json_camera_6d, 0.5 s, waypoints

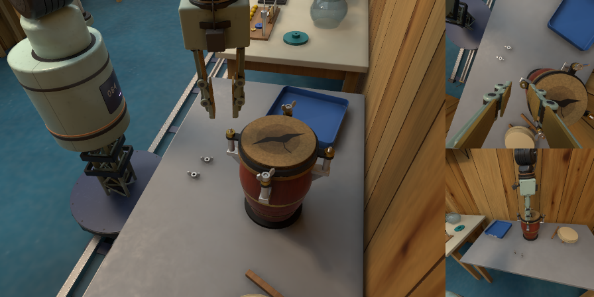R 1 -96 728, 6 68 73, 100 -2 -7, 40. Base. Camera 1470, -7 -69 -72
{"arm": {"position": [0.001, -0.096, 0.728], "rotation": [0.028, -0.732, 0.681, 0.998, -0.023, -0.066], "gripper": 0.040}, "base": [0.000, 0.000, 0.000]}

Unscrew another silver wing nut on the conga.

{"arm": {"position": [0.071, -0.007, 0.638], "rotation": [0.637, -0.583, 0.504, 0.767, 0.419, -0.485], "gripper": 0.040}, "base": [0.000, 0.000, 0.000]}
